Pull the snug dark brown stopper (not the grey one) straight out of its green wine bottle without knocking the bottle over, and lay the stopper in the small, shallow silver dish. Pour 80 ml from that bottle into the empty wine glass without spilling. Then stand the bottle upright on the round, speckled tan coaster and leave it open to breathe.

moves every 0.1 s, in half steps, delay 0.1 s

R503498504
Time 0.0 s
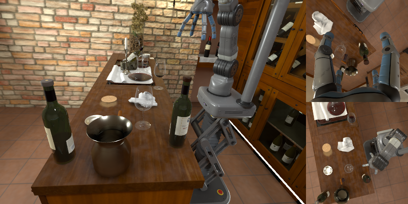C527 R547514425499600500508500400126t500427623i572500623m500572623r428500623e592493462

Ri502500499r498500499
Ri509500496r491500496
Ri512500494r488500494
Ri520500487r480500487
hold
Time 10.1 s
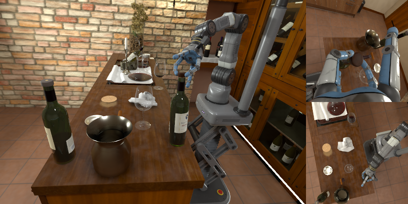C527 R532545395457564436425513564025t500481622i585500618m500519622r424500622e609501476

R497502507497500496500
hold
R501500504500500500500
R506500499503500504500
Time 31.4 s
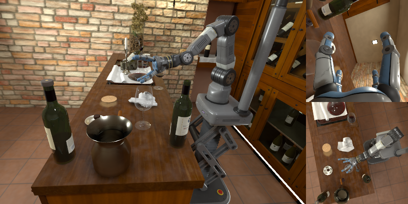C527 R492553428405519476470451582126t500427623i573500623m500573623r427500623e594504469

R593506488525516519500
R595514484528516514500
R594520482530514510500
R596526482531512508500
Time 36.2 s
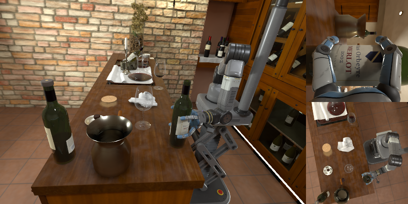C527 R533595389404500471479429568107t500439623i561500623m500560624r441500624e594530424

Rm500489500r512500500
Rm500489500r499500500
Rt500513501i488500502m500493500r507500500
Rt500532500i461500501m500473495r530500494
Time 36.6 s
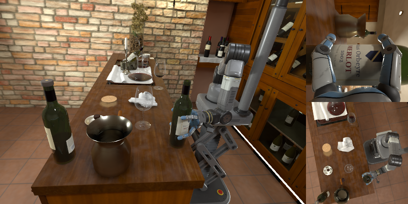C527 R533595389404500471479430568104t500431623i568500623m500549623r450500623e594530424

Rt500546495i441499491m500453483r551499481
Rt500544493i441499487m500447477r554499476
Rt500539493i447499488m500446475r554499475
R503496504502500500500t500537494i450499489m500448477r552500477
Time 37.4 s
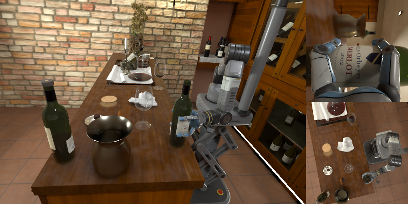C527 R533595389404499471480430568089t500444622i552500623m500547623r453500622e594530424

R503482504m498448478
R502466502i452501490m497448477
R498444502493496497500i451501490m497448477r552501478
R494432503485490494500i451501490m497448477r552501478
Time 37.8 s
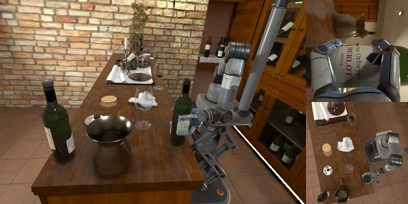C527 R533593389404500471480429568088t500445622i552500623m500547623r453500622e595528426

R490446503478486491500i451501490m496448477r552501478
R488472504472482490500i451502490m496448477r552501478
R486494502470480488500i452502490m495448477r552501478
R484502502472482488500i452502490m495448477r552501478
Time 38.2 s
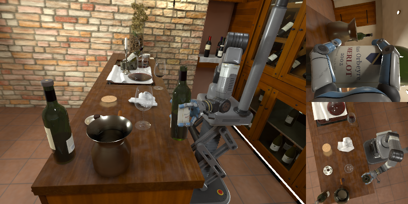C527 R531583389408500462469441575088t500445622i552500623m500547623r453500622e593520434

R486506502472482486500i452502490m495448477r552502478
R488508504471482484500i453502491m495448477r552502478
R490508503473482482500i453502491m495448477r552502478
R490506503473484482500i453503491m494448477r552502478
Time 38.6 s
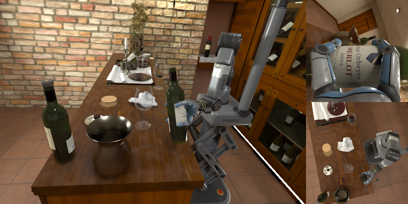C527 R528586388414499449453463580088t500445622i552500623m500547623r453500622e587521436

R490504503473484480500i454503491m494448477r552502478
R492502501475484479500i454503492m494448477r552502478
R496496501475486479500i454503492m494448477r552502478
R498490500474488477500i455503492m494448477r552502478
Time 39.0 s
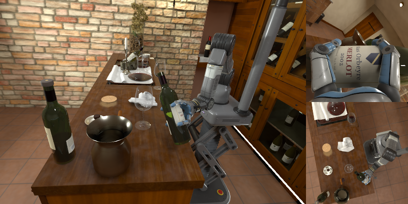C527 R526588388421500439439487578088t500446622i552500623m500547623r453500622e582522438

R498484500472490476500i455503492m493448477r552502478
R500480498472492476500i456503492m493448477r552503478
R502476498474494475500t499536496i456504493m493448477r552503478
R503470495474494475500t499536496i456504493m493448477r552503478
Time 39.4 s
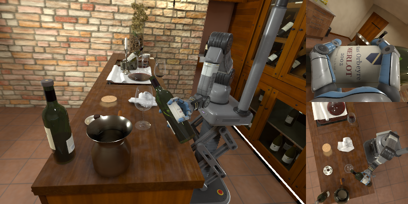C527 R525586387426500433433514573088t500446622i552500623m500547623r453500622e580521441

R507464495474496474500t499536496i457504493m493448477r552503478
R509460495474498474500t499536496i457504493m492448477r552503478
R509458495476498475500t499536496i457504494m492448477r552503478
R509458495478500477500t499536496i458504494m492448477r552503478
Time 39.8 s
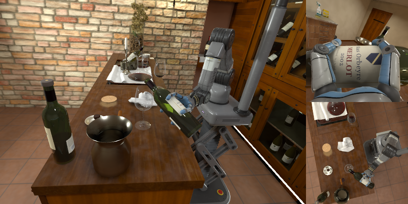C527 R526580385428500430436540566088t500445622i552500623m500547623r453500622e583516445

R510464497483500482500t499536496i458504494m492448477r552503478
R508474499488500490500t499535496i458505494m492448477r552503478
R504486501495500495500t499535496i459505494m491448477r552503478
R502492502t499535496i459505494m491448477r552504478
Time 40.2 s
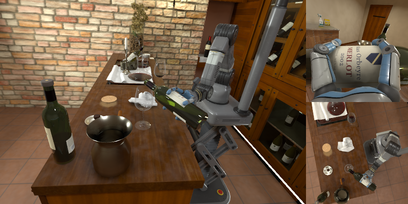C527 R527574384429500430442556559088t500445622i552500623m500547623r453500622e587512448

Rt499535496i459505494m491448477r552504478
Rt499535496i460505495m491448477r552504478
Rt499535496i460505495m491448477r552504478
Rt499535497i460505495m490448477r552504478
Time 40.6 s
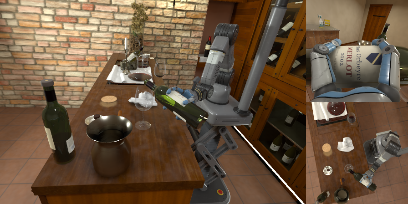C527 R527574384429500430442556559088t500445622i552500623m500547623r453500622e587512448

R505494503t499535496i461506495m490448476r552504478
Rt499535496i461506495m490448476r552504478
Rt499535497i462506496m490448477r552504478
R503494504t499535497i462506496m490448477r552504478
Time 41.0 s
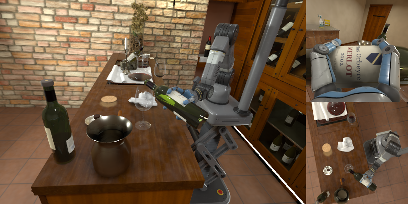C527 R527574384429500430442556559088t500445622i552500623m500547623r453500622e588512448

Rt499535497i462506496m490448477r552504478
Rt499535497i462506496m489448477r552505478
R503490504495500497500t499535496i463506496m489448476r552505478
R504482501493500491500t499535496i463506496m489448476r552505478
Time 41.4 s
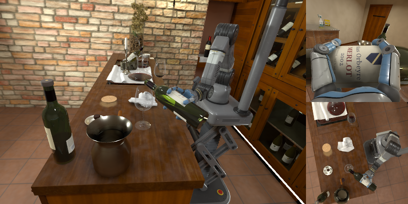C527 R527574384429500430442556559088t500445622i553500623m500547623r453500622e588512448

R506476501490500489500t499534497i463507496m489448476r552505478
R506474501490500489500t499534497i463507496m489448476r552505478
R504478501490500489500t499534497i463507496m489448476r552505478
R502478502491500491500t499534497i463507496m489448476r552505478
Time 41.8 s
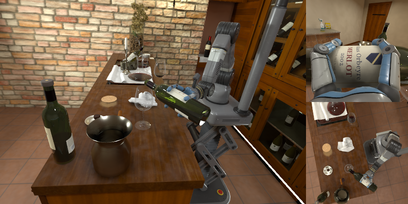C527 R528570384429500430446563555088t500445622i553500623m500547623r453500622e590510450

R502480502493500493500t499534497i463507496m489448476r552505478
R503484504495500495500t499534497i463507496m489448476r552505478
R503488504t499534497i463507496m489448476r552505478
R503492504498500498500t499534497i463507496m489448476r552505478
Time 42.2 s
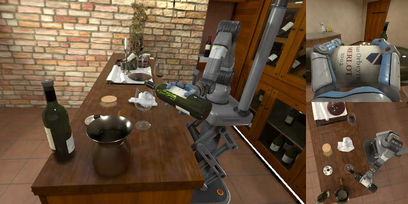C527 R528567383429500430449569552088t500445622i553500623m500547623r453500622e591509452

R502492502t499534497i464508496m489448476r552506478
Rt499534497i464508496m489448476r552506478
Rt499534497i464508496m489448476r552506478
Rt499534497i464508496m489448476r552506478
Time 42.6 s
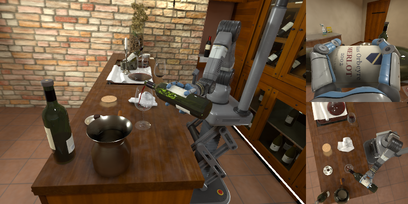C527 R528567383429500430450570551088t500445622i553500623m500547623r453500622e591509452

Rt499533497i464508496m489448476r552506478
Rt499533497i464508496m489448476r552506478
Rt499533497i464508496m489448476r552506478
Rt499533497i464508496m489448476r552506478
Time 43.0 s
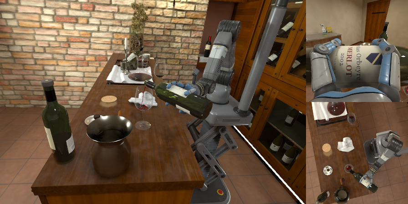C527 R528567383429500430449570551088t500445622i553500623m500547623r453500622e591509452

Rt499533497i464508496m489448476r552506478
R503494504500500498500t499533497i464509496m489448476r552506478
R503492504t499533497i464509496m489448476r552506478
R503490504500500498500t499533497i464509496m489448476r552507478
